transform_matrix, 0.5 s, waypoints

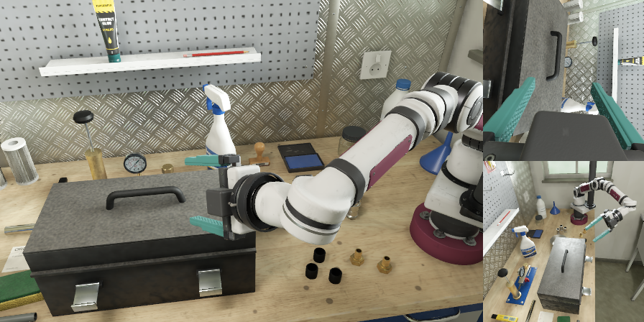R 329 485 302, 88 -19 -43, 35 -36 86, 80. Camera -5 814 670, 50 -66 -56, -81 -59 -1
matrix: 0.326 0.345 0.880 0.329 0.911 -0.365 -0.195 0.485 0.254 0.865 -0.433 0.302; gripper: 0.080

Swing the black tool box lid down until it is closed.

done
